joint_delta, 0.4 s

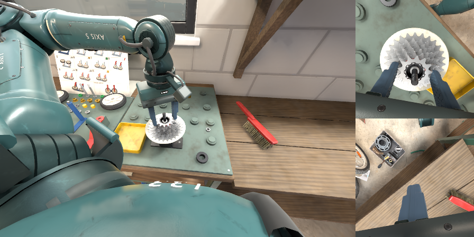R joints 134 62 -109 117 -63 100 -127, 361 -268 194, 0 0 -100, 0 100 0, 0. L joints 133 63 -111 136 -65 89 -53, 292 221 132, 0 1 -100, -83 55 0, 55. Torso joints 290. Base. Head 33 45. Camera 97 45 390, 59 39 -71, 55 -84 0

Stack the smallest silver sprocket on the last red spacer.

L498501499500499499499515 B500500500 E499500
